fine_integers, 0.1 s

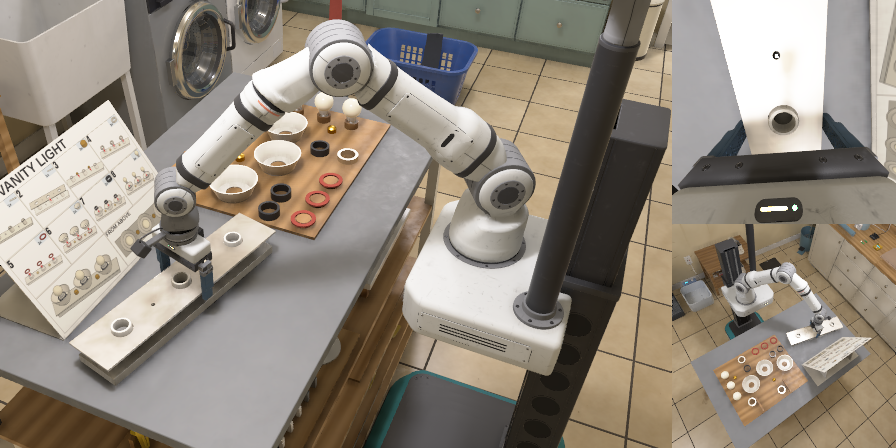R 577 309 57, 5 -2 -100, 98 -21 6, 104. Base. Camera -62 1081 1015, 29 -71 -64, -92 -40 2
57709,30854,5728,24113,19417,497,10382,0,0,0

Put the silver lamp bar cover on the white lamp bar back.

57687,30909,5343,24122,19421,541,9000,12,5,-5
